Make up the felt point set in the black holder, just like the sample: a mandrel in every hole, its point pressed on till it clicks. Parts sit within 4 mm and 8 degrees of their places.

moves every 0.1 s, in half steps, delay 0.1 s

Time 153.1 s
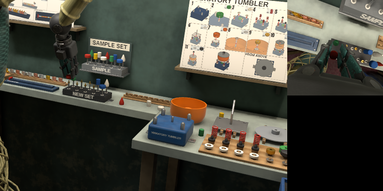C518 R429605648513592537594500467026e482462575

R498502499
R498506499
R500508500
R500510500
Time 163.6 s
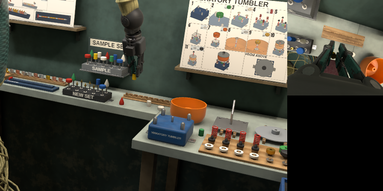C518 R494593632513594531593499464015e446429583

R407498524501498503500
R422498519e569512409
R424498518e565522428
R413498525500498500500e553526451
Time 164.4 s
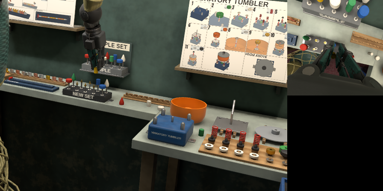C518 R453592642513594531594499465015e466436565

R419522522
R451532514
R478538505
R494532501501498503500
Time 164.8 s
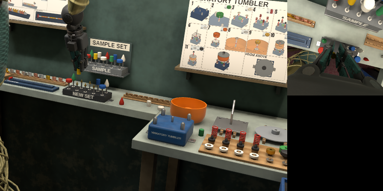C518 R439598646512594532594499466015e471445573

R501522498e522530502
R498510499
hold
hold
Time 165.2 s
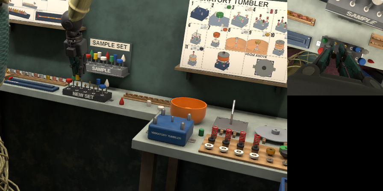C518 R438602646511594532594500467016e474449573

hold
hold
R500502500
R500504500
R500508500
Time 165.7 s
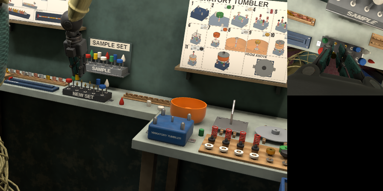C518 R438603646511594532594500467016e474449573

R501510498
R500510500
R500508500
R500508500
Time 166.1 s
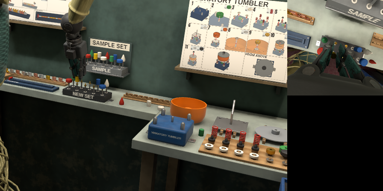C518 R439605646511594532594500467016e476452574

R500510500
R498510499
R498510499
R499508502
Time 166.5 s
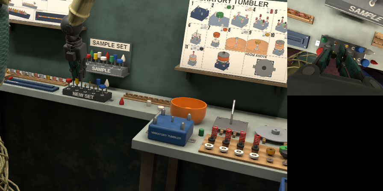C518 R439607646511594532594500467016e477454575

hold
hold
R500500500
hold
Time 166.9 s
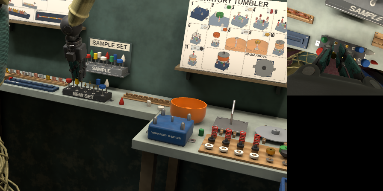C518 R439607646511594532594500467016e477454575

hold
hold
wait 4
R500500500500500500510
R500500500500500500505
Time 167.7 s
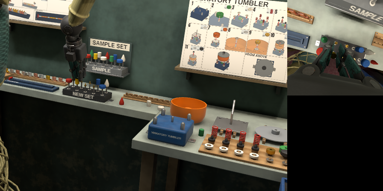C518 R439607646511594532594500467016e477454575

hold
hold
hold
R499490502
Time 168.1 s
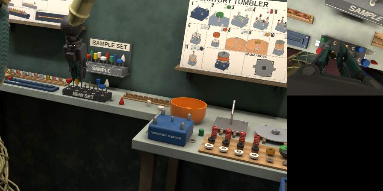C518 R439607646511594532594500467022e477454575

R499476502
R501466498
R507462493500502500500
R527468479499508502500e482460465
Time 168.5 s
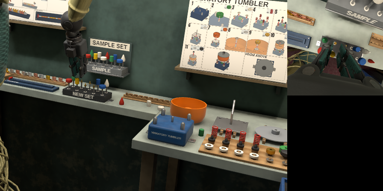C518 R439600645511594532594500467022e472446572

R554480463498516503509e494470449
R575490448497520505500e502476437
R586490439497522505500e499474435
R588490435497524505500e491470440
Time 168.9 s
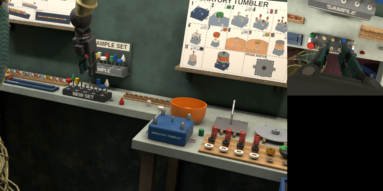C518 R454597635512595529589503454031e472440559

R588490435497526505500e484470450
R590490436495526504500e476468463
R592490437495524504500e470466476
R590492436495524504500e475472479
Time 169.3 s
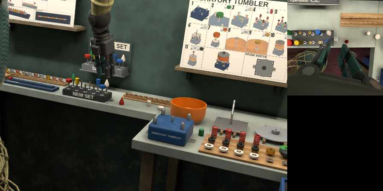C518 R474595621513596525579505438031e468434549

R590490436495526504500e498490454
R592490437497526505500e526514415
R592492433496524507500e537530389
R592492433496524507500
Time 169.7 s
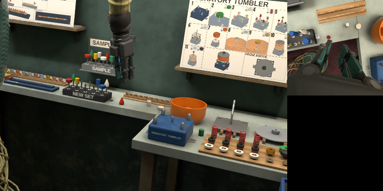C518 R494593607513597520566507425031e472436532

R590490436495526504500
R589490438495526504500e519532415
R589490438495524504500e515532424
R590492436497524505500e513532430
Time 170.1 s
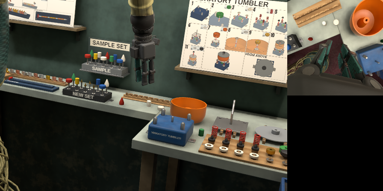C518 R513591593512598515550507414031e477444510

R590492436497524505500e511530441
R590492436495526504500e509530449
R589490438495526504500e508528458
R589490438495524504500e508528465
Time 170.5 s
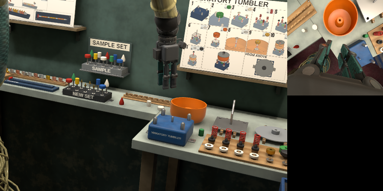C518 R533589579510599511533507406031e479451498

R590492436495526504500e511528471
R587504437496530507500e516530486
R580518444496532507500e522530502
R566536456494536506500e528532520
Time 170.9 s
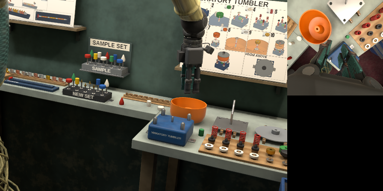C518 R552590566506600506512506401031e483458493

R548550469494538506500e530532531
R531560477494536506500e531534536
R521562485496534507500e530532538
R514554490497526505500
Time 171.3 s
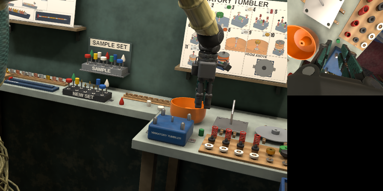C518 R560602560501600502484502401031e490466500

R509540494496518502500
R502528497497510501500
R500520500
R498514499
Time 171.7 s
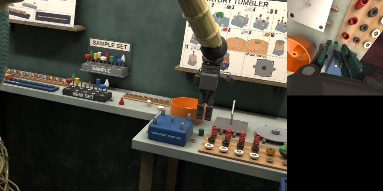C518 R562609559500600500476500403031e493470504

hold
hold
hold
hold
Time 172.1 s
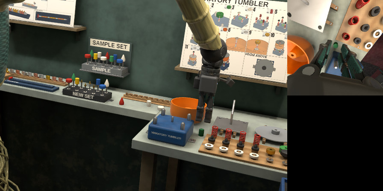C518 R562610559500600500476500403031e493471504

R499498502
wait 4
R499498502
hold
hold
R499510497
R499522494
